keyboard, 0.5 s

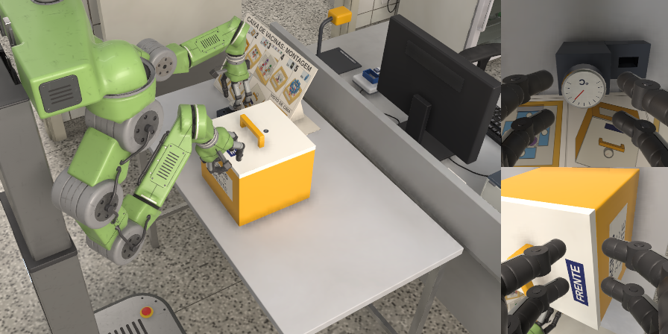R -45 1085 1195, 31 84 44, -79 49 -38, 28, tips 18 -22 147, 18 22 146, -18 22 146, -18 -22 147. L -33 1223 1648, 0 100 0, -48 0 88, 50, tips 19 33 146, 18 -33 146, -18 -34 147, -18 33 146. Base. Camera 1355, 1 68 73, 100 -1 0

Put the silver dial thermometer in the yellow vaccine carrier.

L> a1 f8 s1 k1 q2 x6 thumb 0 -5 0 index 0 6 0 middle 0 4 0 ring 0 -6 0
